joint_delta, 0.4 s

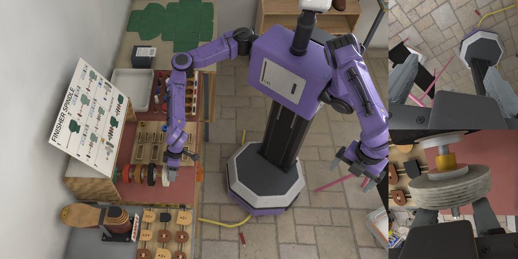R joints 84 30 82 74 57 76 -103, 649 -145 105, 29 6 -95, -73 -63 -26, 47. L joints 162 -16 -48 88 60 -112 -8, 423 413 492, 0 0 -100, 0 -100 0, 94. Torso joints 793. Camera 1018 396 1347, -40 -42 -82, -68 73 -4

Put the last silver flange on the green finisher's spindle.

R499501500500500499500515
